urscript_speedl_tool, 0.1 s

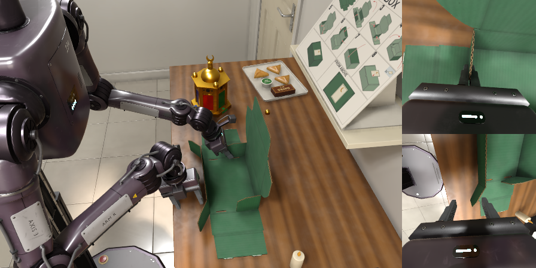R -65 832 616, 24 97 2, 97 -24 7, 60. L 76 918 894, 49 87 3, 8 0 -100, 3. Base. Camera 1796, -2 67 74, 100 4 0

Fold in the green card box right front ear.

speedl(in_tool([-0.059, -0.157, 0.062, 0.23, 0.04, 0.01]), a=5) # right
rq_move(115) # right
speedl(in_tool([0.000, 0.000, 0.000, 0.00, 0.00, 0.00]), a=5) # left
rq_move(245) # left
set_base([0.000, 0.000, 0.00])
